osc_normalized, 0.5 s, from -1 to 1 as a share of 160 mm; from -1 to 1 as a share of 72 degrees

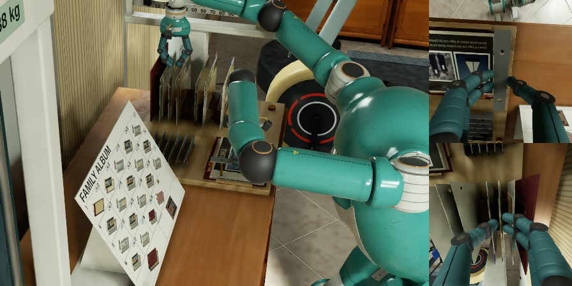R 531 -518 196, 0 0 -100, 96 -29 0, 6, tips 0 -12 145, 12 11 147, -12 12 146. L 388 -142 84, -2 -1 -100, 29 96 -2, 20, tips 0 19 145, 12 -19 146, -12 -18 146. Base. Camera 691 1389 1104, -13 -84 -53, -99 12 5

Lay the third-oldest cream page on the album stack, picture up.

[0.003, 0.004, -0.064, 0.000, 0.000, 0.000, 0.90, 0.000, 0.000, 0.000, 0.000, 0.000, 0.000, 0.000, 0.000, 0.000, -0.005, 0.005, -0.036, 0.006, -0.004, -0.014, 0.91, 0.000, 0.000, 0.000, 0.000, 0.000, 0.000, 0.000, 0.000, 0.000, 0.000, 0.000, 0.000]
